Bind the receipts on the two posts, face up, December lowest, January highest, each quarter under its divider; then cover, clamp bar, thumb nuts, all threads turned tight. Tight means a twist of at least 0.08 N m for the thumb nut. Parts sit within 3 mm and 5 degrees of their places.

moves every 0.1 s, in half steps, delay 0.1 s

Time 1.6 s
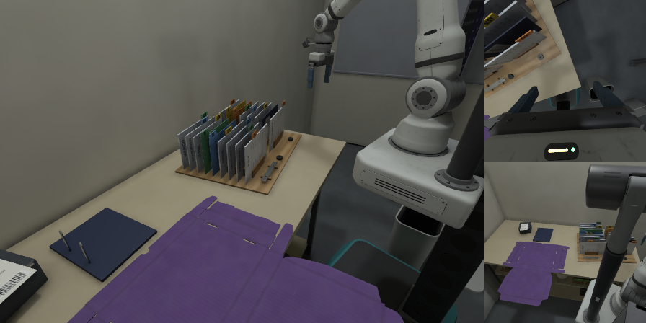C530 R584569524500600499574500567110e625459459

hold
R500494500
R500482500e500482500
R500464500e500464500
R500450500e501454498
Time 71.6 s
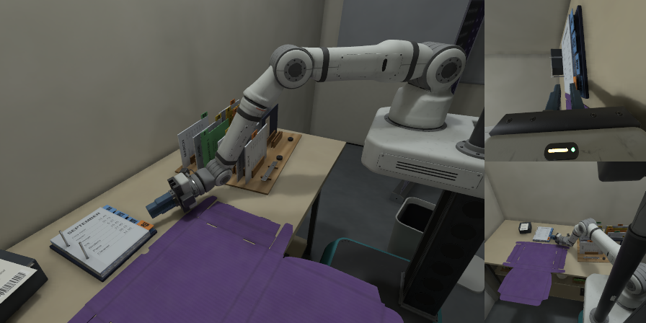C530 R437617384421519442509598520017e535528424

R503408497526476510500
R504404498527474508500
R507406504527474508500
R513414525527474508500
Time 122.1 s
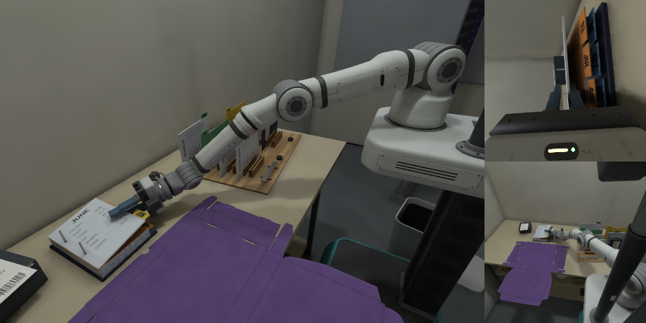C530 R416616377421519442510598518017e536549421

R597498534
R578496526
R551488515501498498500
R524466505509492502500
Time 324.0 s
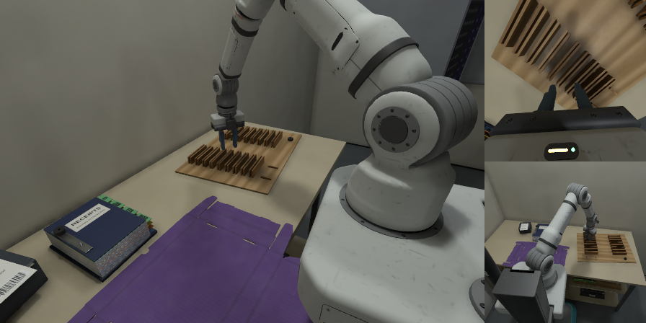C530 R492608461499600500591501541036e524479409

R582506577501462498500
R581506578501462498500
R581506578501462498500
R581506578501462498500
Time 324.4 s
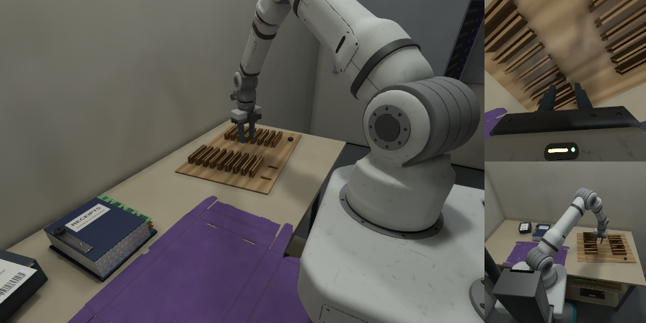C530 R508609477500600500577500564036e534484418

R582508577500462500500
R582508577500462500500
R583508578501464498500
R582506577501464498500
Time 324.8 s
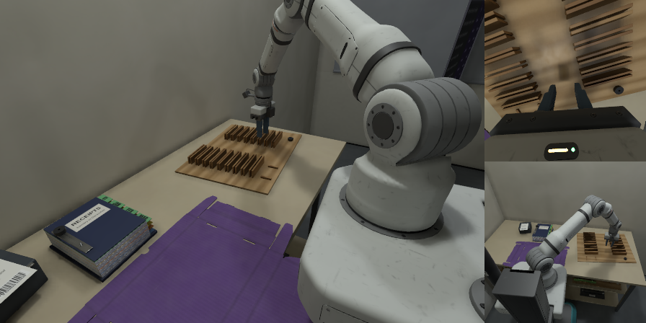C530 R525611494499600500556501583036e544491426

R580506575501464498500
R576506574501464498500
R570508566501468498500
R549518548500478500500
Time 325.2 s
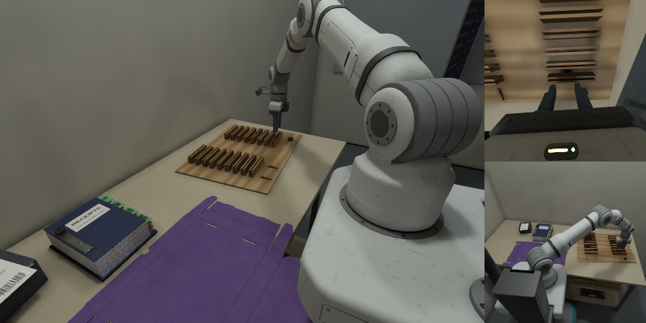C530 R541612510500600500533500594036e553503432

R526526525500488500500
R509522511
R505512504503498500500
hold
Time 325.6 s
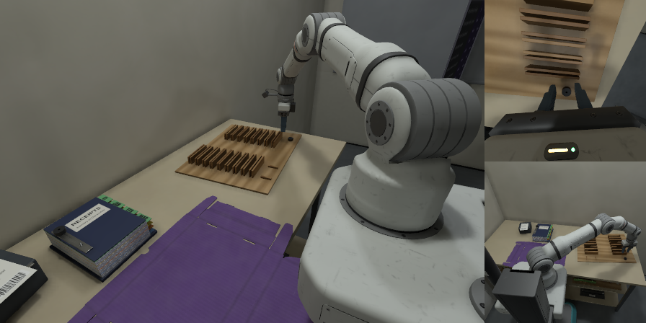C530 R548617516500600499522501598036e557513436

hold
hold
hold
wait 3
R518514495
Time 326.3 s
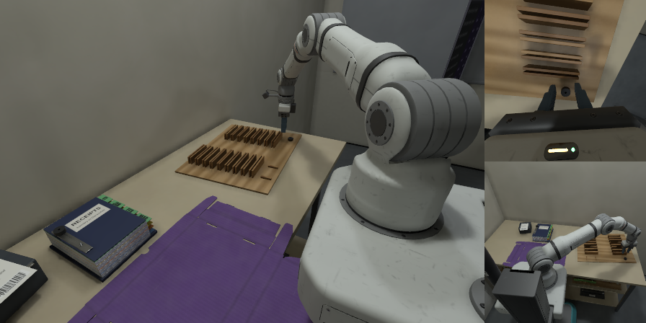C530 R548617517500600500522500598036e557513436

R536530492
R542542491
R532544494
R519540493
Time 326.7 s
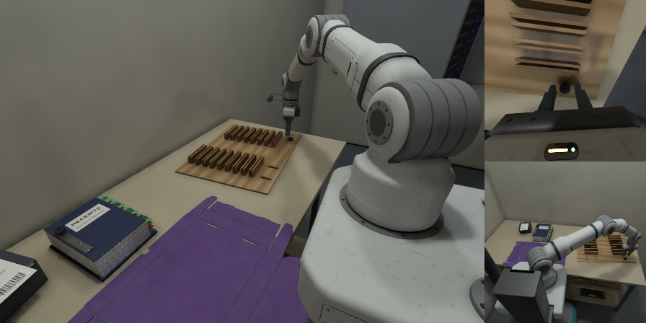C530 R554622516500600500522500598036e560514436

R511530496
R503516500
R500506500
hold
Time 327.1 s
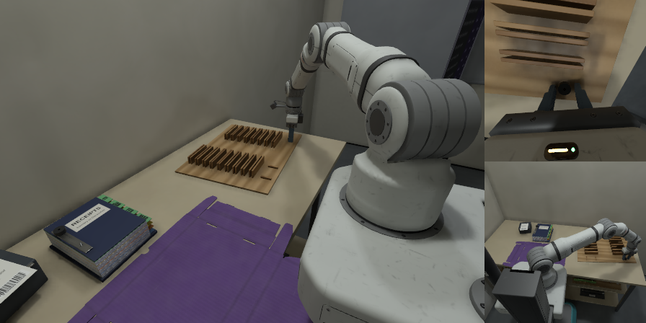C530 R557629515500600500522500598036e562518437

hold
hold
R500498500500500500464
hold
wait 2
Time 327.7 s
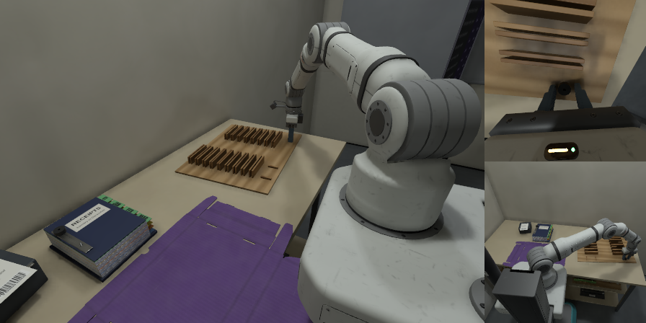C530 R556628515500600500522500598035e562518437

hold
hold
hold
hold
R497470497500498500500
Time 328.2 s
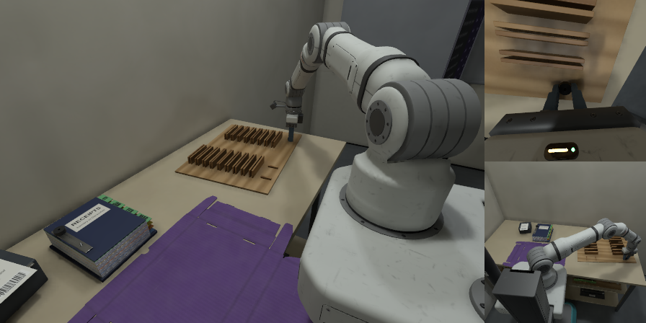C530 R556628515500600500522500598023e562518437

R491444489498494499500
R468440467500482500500
R446464440500472500500
R431480427498464499500
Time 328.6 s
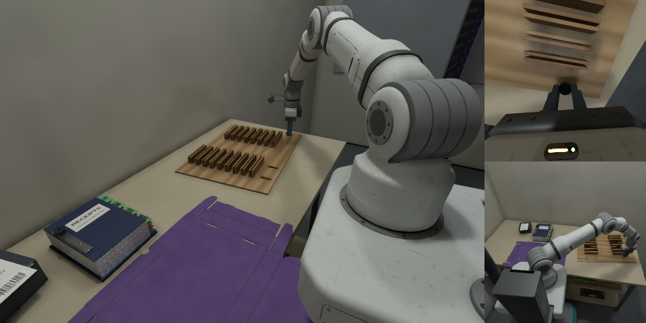C530 R552619510500600501513499599023e560509435

R427490423498460499500
R427494423499460502500
R426494420499460502500
R426492420500460500500
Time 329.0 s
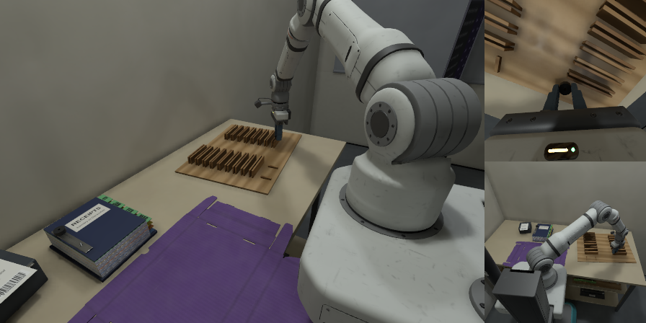C530 R538617494500600500486500599023e552495429

R426494420498460499500
R426494420498462499500
R427494423499462502500
R427494423499460502500
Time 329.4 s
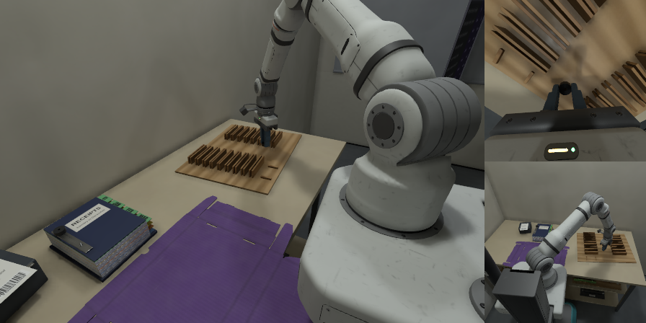C530 R522616477501600500458500591023e542486422

R428494424500460500500
R428494424500460500500
R429494423500462500500
R431492424499462502500
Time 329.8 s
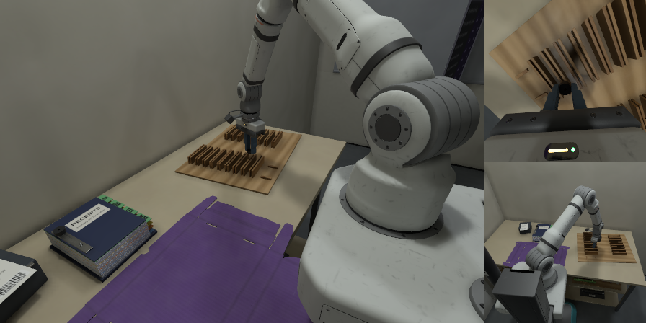C530 R508615461500600501434500575023e532480414

R431494424497460500500
R430494425500460500500
R428494424500460500500
R430494425500460500500
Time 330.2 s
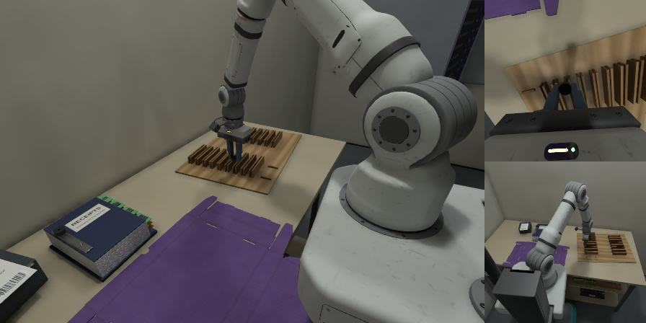C530 R493613445500600500416500554023e523476406

R430494425499462502500
R430494425499462502500
R431494424500460500500
R431494424500460500500
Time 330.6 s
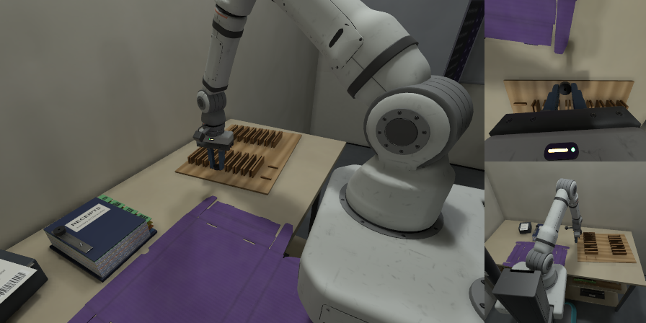C530 R479612430500600500404500528023e514474397

R430494425500460500500
R430492425499462502500
R430492425499462502500
R431494424500460500500
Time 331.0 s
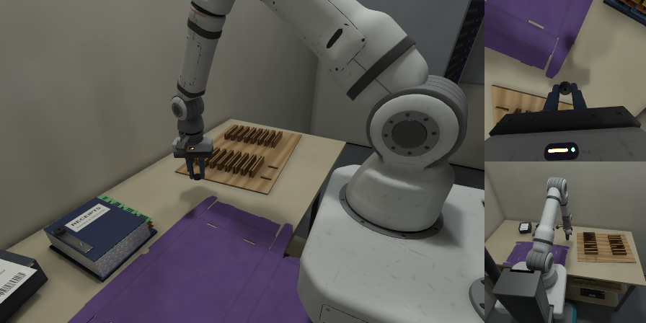C530 R465611414500600500400500500023e505473386

R429494423500460500500
R429494423500460500500
R428494424499460502500
R429494423497462500500
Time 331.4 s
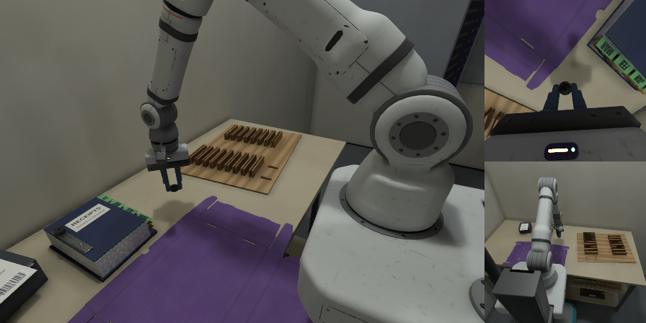C530 R450610398500600501404500471023e498473376

R429494423498462499500
R428494421500460500500
R426492420499460502500
R426492420499462502500
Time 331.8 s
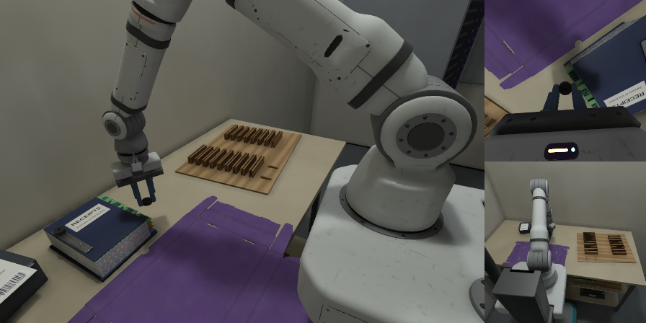C530 R436609382501600500416501445023e491476365

R426494420500462500500
R426494420500460500500
R428494421499460502500
R431492427499462502500
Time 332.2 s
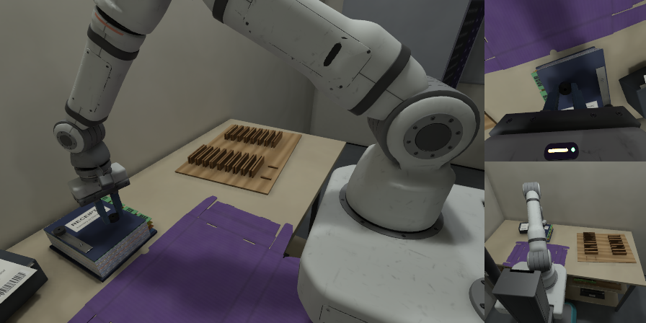C530 R420607365501600500435501424023e485481355

R439496433500466500500
R455506451500476500500
R472516471499486502500
R486514488499492502500
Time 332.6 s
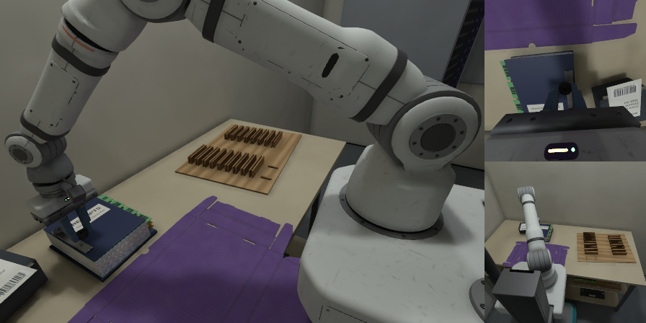C530 R409608353501600500453500412023e480487347

R494506495
hold
hold
hold
hold
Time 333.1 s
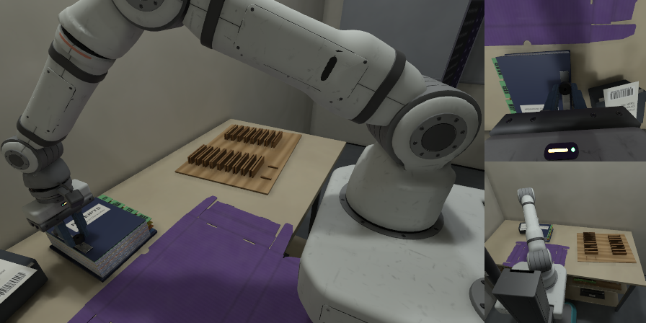C530 R408609352500600500455500411023e479490346

hold
R500502500
R500504500
R500506500
R500506500
R500508500
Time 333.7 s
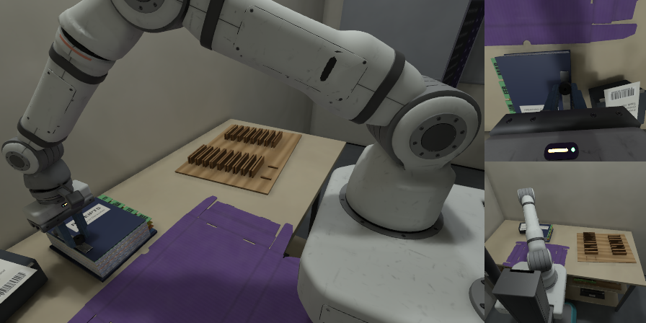C530 R408610352500600500455500411023e478490346

R500500500
hold
hold
hold
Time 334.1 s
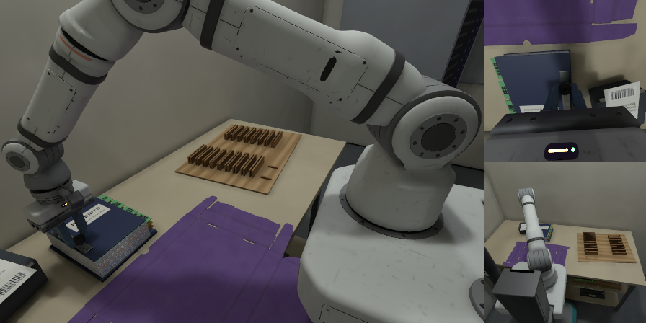C530 R408610352500600500455500411023e478490346

hold
hold
R503500500500520500507
R503502500500558500500
R501504498500586500500
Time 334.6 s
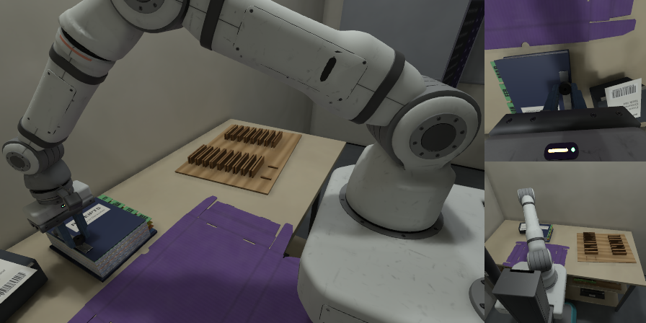C530 R408610352500600500446500416023e478490346

R501504498500596500500
R501504498498598499500
R503504500498598499500
R503504500498598499500
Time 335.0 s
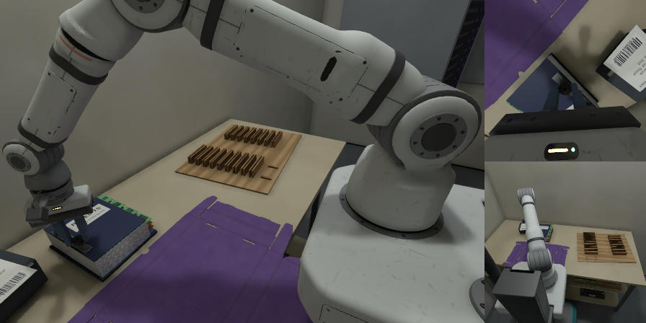C530 R408610352500600500405500469024e478490346

R501502498498598499500
R501502498498598499500
R501502498500598500500
R500502497500598500500
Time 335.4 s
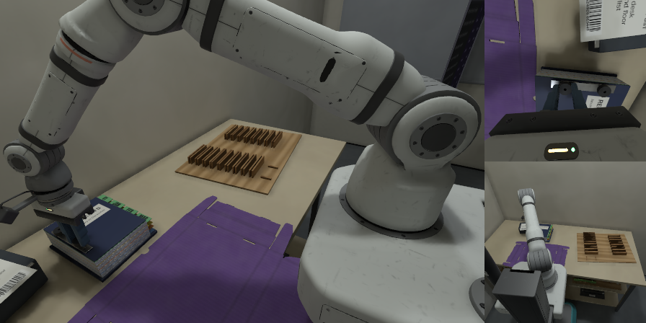C530 R408611352500600500407500538024e478491346

R500502497499598502500
R498504499499598502500
R498506499499596502500
R498506499499596502500
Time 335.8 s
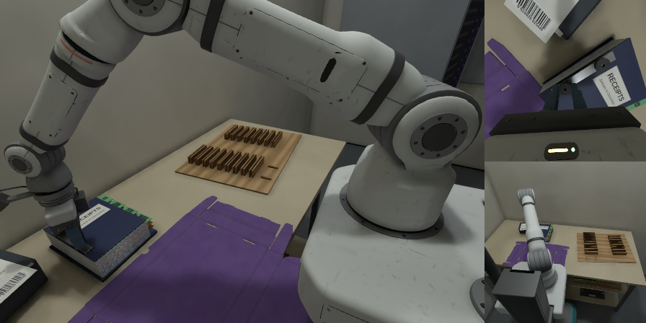C530 R408611352500600500454500589024e478491346

R498504499499598502500
R498504499498598499500
R497504500498598499500
R499504502499598502500
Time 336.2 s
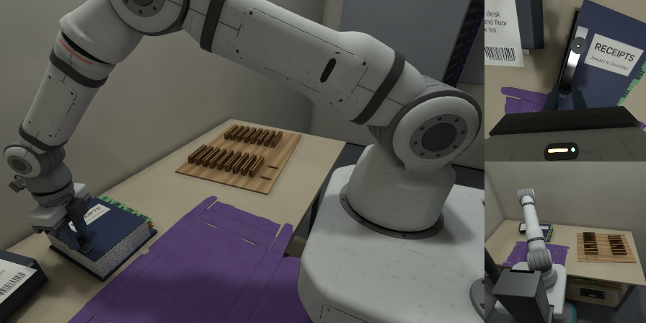C530 R408611352501600500521500598024e478491346

R499502502499598502500
R499502502499598502500
R499504502500598500500
R499504502500598500500
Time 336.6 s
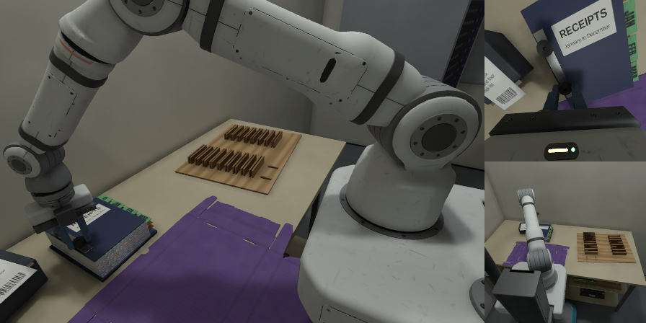C530 R408611352500600500580500561024e478491346

R500502503499598502500
R500502503499598502500
R500504503499598502500
R500504503500598500500
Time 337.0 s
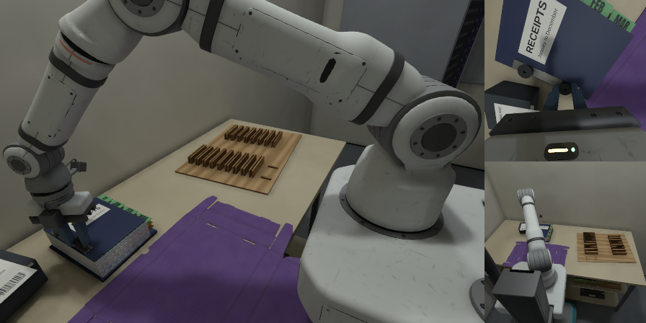C530 R408611352500600500600500495024e478491346

R500502503500598500500
R502502501500598500500
R502504501499598502500
R503504503499598502500
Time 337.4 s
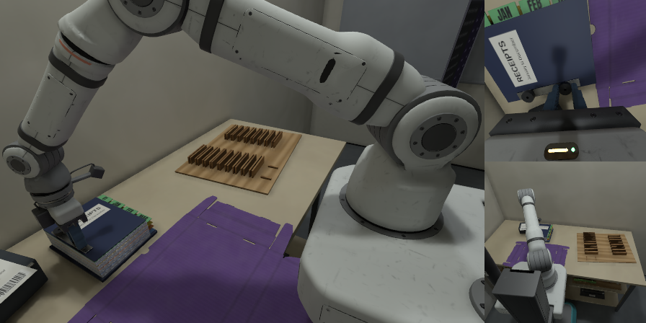C530 R408611352500600500573500432024e478491346

R503502503498598499500
R503502503498582499500
R503502500500546500500
R503502500500516500500
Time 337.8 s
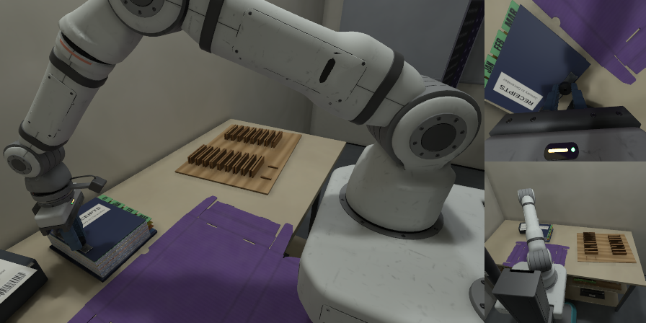C530 R408611352500600500520500402024e478491346

hold
hold
R500500500500500500500
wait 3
R500500500500498500510
R500500500500500500508
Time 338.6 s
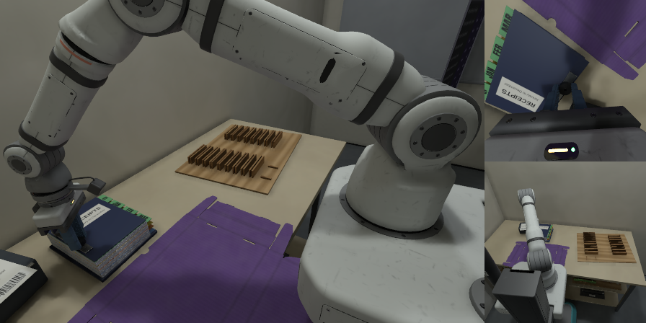C530 R408611352500600500516500401024e478491346

R500500500500500500500
hold
hold
R503504500
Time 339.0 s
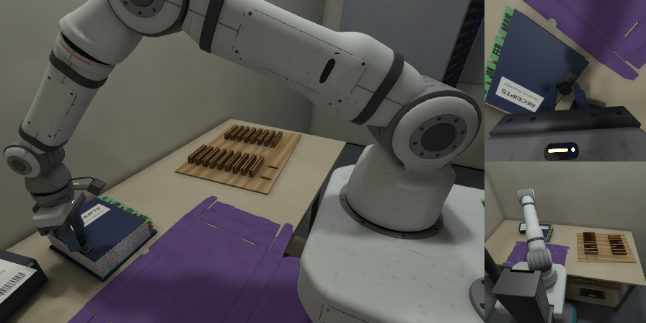C530 R408612352500600500517500401032e478491346

R503506500500488500500
R503506500500450500500
R500502500500412500500
R502500501501392498500
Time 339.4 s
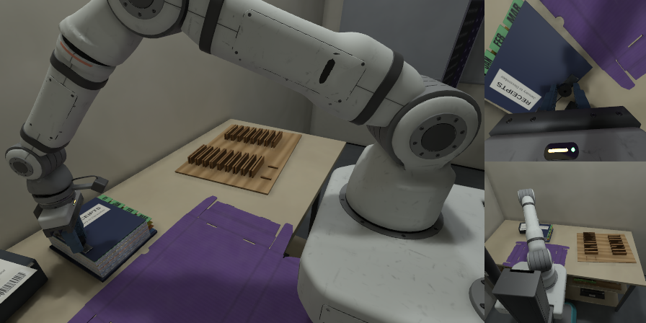C530 R408613352500600500539500408032e478492346

R500498500501388498500
R500498500500386500500
R500500500500386500500
R502500501502388501500
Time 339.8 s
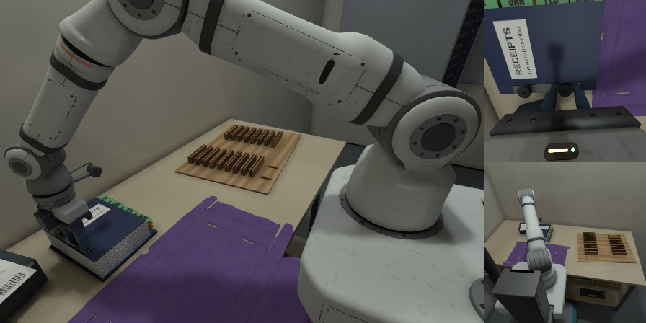C530 R408612352500600500593500464032e478492346

R501500498502388501500
R501498498500388500500
R500500500501386498500
R499500502501386498500
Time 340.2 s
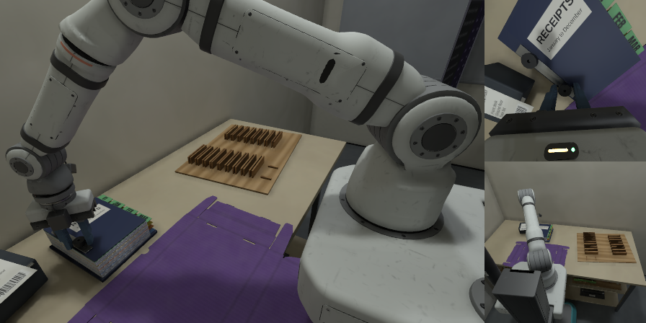C530 R408612352500600500591500542032e478492346

R500500500500388500500
R500498500500388500500
R500498500500388500500
R500500500502388501500
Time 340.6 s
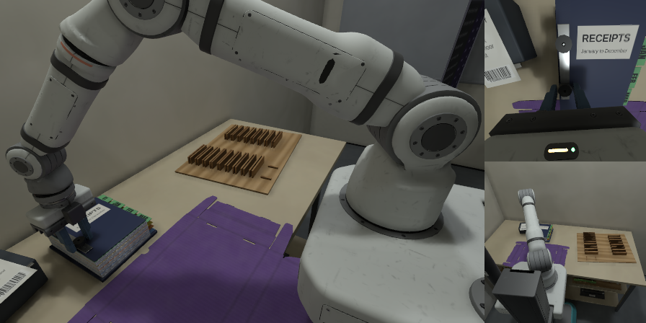C530 R408612352500600500532500595032e478492346

R501500498502388501500
R501500498503386500500
R500500500501386498500
R500500500501388498500
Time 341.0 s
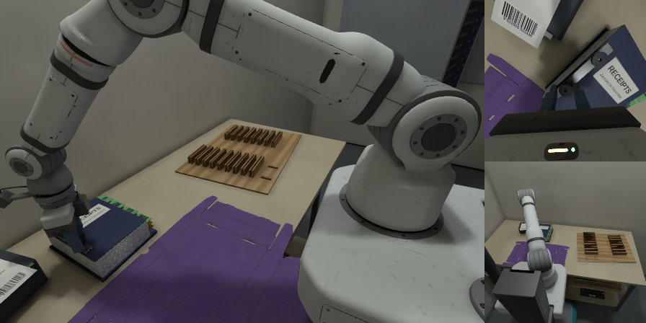C530 R408613352500600500453500588032e478492346

R502498501500388500500
R500498500500388500500
R500500500502388501500
R500500500502386501500
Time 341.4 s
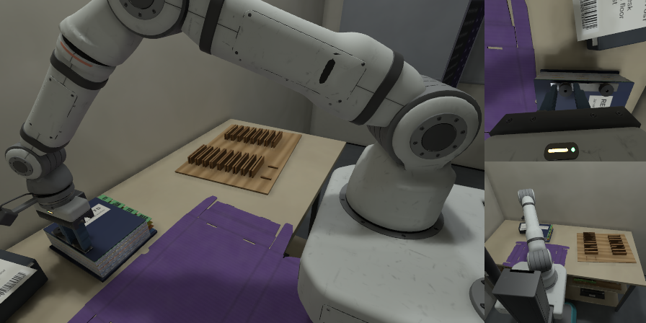C530 R408612352500600500404500528032e478492346

R500500500500386500500
R500498500500388500500
R500500500502388501500
R500500500502388501500
